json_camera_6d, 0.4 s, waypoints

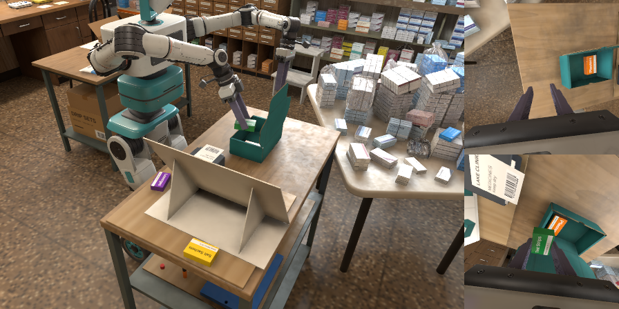R 50 -120 1291, 40 80 45, 19 -55 81, 49. L 212 -303 1542, -12 90 41, -45 32 -84, 45. Base. Camera 811, 3 -81 -58
{"right": {"position": [0.050, -0.120, 1.291], "rotation": [-0.895, 0.240, 0.376, 0.192, -0.554, 0.810], "gripper": 0.049}, "left": {"position": [0.212, -0.303, 1.542], "rotation": [0.886, 0.288, -0.363, -0.446, 0.320, -0.836], "gripper": 0.045}, "base": [0.000, 0.000, 0.000]}

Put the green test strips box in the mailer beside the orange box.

{"right": {"position": [0.126, -0.119, 1.438], "rotation": [-0.814, 0.125, 0.567, 0.436, -0.512, 0.740], "gripper": 0.047}, "left": {"position": [0.212, -0.303, 1.541], "rotation": [0.886, 0.288, -0.363, -0.446, 0.319, -0.836], "gripper": 0.045}, "base": [0.000, 0.000, 0.000]}
